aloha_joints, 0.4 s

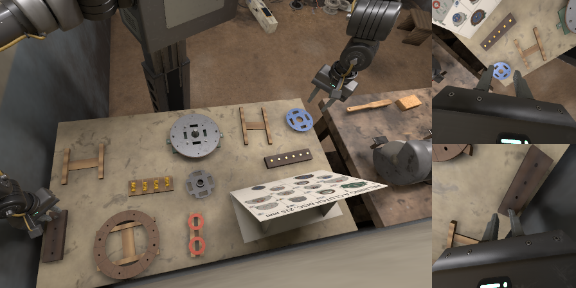R joints 80 85 -123 84 -47 3 -102, 291 -678 80, 0 0 -100, 22 -98 0, 24. L joints 110 23 -116 97 -70 16 -95, 549 199 310, 0 0 -100, -97 -22 0, 43. Torso joints 914. Base. Camera 672 -391 878, -31 34 -89, 61 79 9
[1.921, 0.404, -2.029, 1.685, -1.223, 0.282, -1.661, 0.39, 1.392, 1.490, -2.148, 1.470, -0.817, 0.057, -1.788, 0.22, 0.914, 0.000, 0.000, 0.000]

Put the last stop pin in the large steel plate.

[1.921, 0.405, -2.029, 1.688, -1.224, 0.281, -1.660, 0.39, 1.315, 1.460, -2.179, 1.396, -0.712, 0.104, -1.801, 0.21, 0.914, 0.000, 0.000, 0.000]
